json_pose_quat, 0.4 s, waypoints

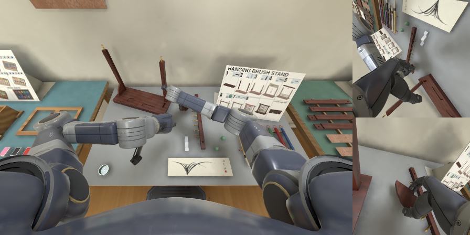R 585 -56 58, 0 0 -100, 73 -68 0, 55, tips 15 12 124, 24 82 125, 7 82 125, -10 40 59, -21 39 54. L 371 78 221, 70 33 -64, -6 91 40, 82, tips 15 2 124, 24 -95 126, 6 -95 125, -10 -41 66, -21 -39 60. Base. Head 0 57. Camera 103 1 674, 54 0 -84, 0 -100 0
{"right": {"position": [0.585, -0.056, 0.058], "rotation": [0.000, -0.917, -0.398, -0.001], "gripper": 0.055, "thumb": [0.015, 0.012, 0.124], "index": [0.024, 0.082, 0.125], "middle": [0.007, 0.082, 0.125], "ring": [-0.010, 0.040, 0.059], "little": [-0.021, 0.039, 0.054]}, "left": {"position": [0.371, 0.078, 0.221], "rotation": [0.375, 0.050, 0.903, 0.202], "gripper": 0.082, "thumb": [0.015, 0.002, 0.124], "index": [0.024, -0.095, 0.126], "middle": [0.006, -0.095, 0.125], "ring": [-0.010, -0.041, 0.066], "little": [-0.021, -0.039, 0.060]}, "base": [0.000, 0.000, 0.000], "head": [-0.001, 1.001]}

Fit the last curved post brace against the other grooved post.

{"right": {"position": [0.585, -0.056, 0.072], "rotation": [0.001, -0.917, -0.398, 0.000], "gripper": 0.041, "thumb": [0.015, 0.023, 0.123], "index": [0.024, 0.076, 0.124], "middle": [0.006, 0.076, 0.124], "ring": [-0.010, 0.041, 0.057], "little": [-0.021, 0.040, 0.052]}, "head": [0.000, 0.998]}
